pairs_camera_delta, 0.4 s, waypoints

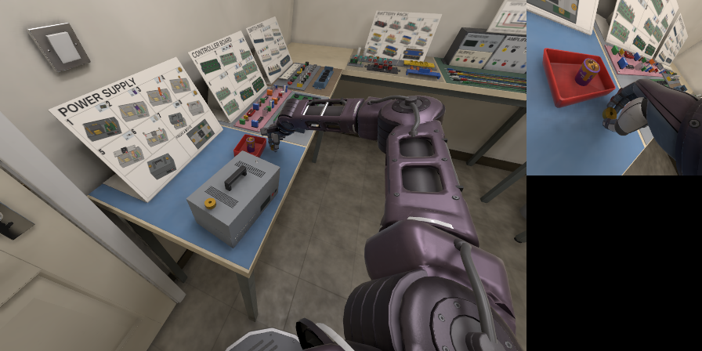R 40 -104 720, 0 70 72, -26 -69 67, 16, tips 13 25 104, 20 55 105, 5 54 105, -8 34 52, -18 33 47. Base. Head -31 46. Camera 482, 0 -70 -72

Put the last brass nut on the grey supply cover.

position x=-16 y=+7 z=-61 rotation rx=-0.1 ry=-23.9 rz=-25.1 grip=-15 thumb thumb_x=+1 thumb_y=+16 thumb_z=-5 index index_x=-1 index_y=-9 index_z=-3 middle middle_x=+0 middle_y=-8 middle_z=-3 ring ring_x=+0 ring_y=+0 ring_z=-3 little little_x=+0 little_y=+0 little_z=-3 | base forward=+0 left=+0 turn_left=+0.0
